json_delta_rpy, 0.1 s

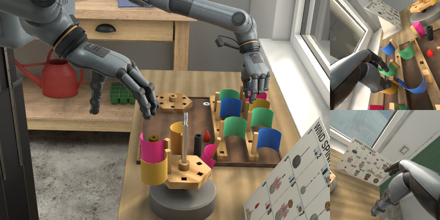R 466 -295 379, 22 1 -98, 97 6 22, 96, tips 17 -13 122, 29 106 123, 6 107 125, -18 107 121. L 582 385 115, 2 -6 -100, -67 74 -5, 12, tips 17 -27 124, 25 -66 125, 6 -44 75, -13 -40 66. Base. Camera 828 -1047 812, -31 83 -47, 93 36 2

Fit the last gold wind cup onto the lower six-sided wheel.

{"left": {"position": {"x": -0.4, "y": -0.3, "z": -7.5}, "grip": 0.11, "thumb": {"thumb_x": 0.0, "thumb_y": -1.4, "thumb_z": 0.0}, "index": {"index_x": 0.0, "index_y": 2.0, "index_z": 0.0}}}
